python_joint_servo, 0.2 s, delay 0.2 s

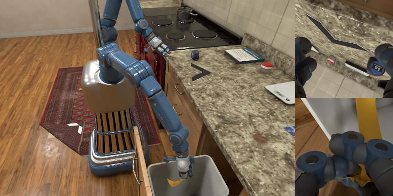R joints 67 58 6 63 -30 23 -108, 314 -739 722, 15 -30 -94, 44 87 -21, 0, tips 0 5 99, 21 -5 102, -22 -3 104. L joints -33 19 8 140 -122 24 71, 377 -68 1026, 59 -37 -72, -1 88 -47, 76, tips 0 50 116, 15 -48 118, -15 -49 118. Torso joints 160. Camera 46 -1188 1548, 15 78 -61, 98 -20 -1
right.servo_j([1.172, 1.019, 0.096, 1.104, -0.529, 0.396, -1.882])
right.gripper.move(0.000)
right.move_thumb(0.000, 0.005, 0.099)
right.move_index(0.021, -0.005, 0.102)
right.move_middle(-0.022, -0.003, 0.104)
left.servo_j([-0.568, 0.337, 0.145, 2.451, -2.122, 0.416, 1.233])
left.gripper.move(0.076)
left.move_thumb(0.000, 0.050, 0.116)
left.move_index(0.015, -0.048, 0.118)
left.move_middle(-0.015, -0.049, 0.118)
torso.move(0.160)

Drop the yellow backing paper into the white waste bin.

right.gripper.move(0.104)
right.move_thumb(0.000, -0.068, 0.118)
right.move_index(0.016, 0.067, 0.119)
right.move_middle(-0.016, 0.065, 0.120)
left.gripper.move(0.075)
left.move_index(0.015, -0.049, 0.118)
left.move_middle(-0.015, -0.048, 0.118)
